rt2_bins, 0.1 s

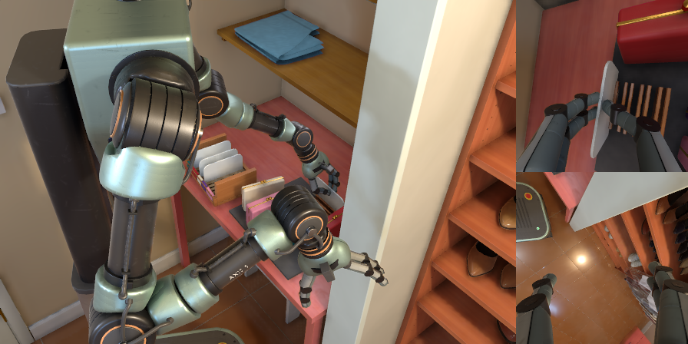R 362 -266 398, 40 0 -91, 91 -5 40, 126, tips 0 -75 146, 12 74 147, -12 74 147. L 528 303 89, 46 -11 -88, -80 -48 -36, 0, tips 0 8 145, 12 -9 146, -12 -9 146. Base. Camera 112 -795 1185, 13 74 -66, 99 -17 0

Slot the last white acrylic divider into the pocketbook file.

0 128 128 128 128 128 128 0 128 128 128 128 128 128 128 128 128 128 129 135 128 128 128 255 128 128 128 128 128 128 128 128 128 128 128 128
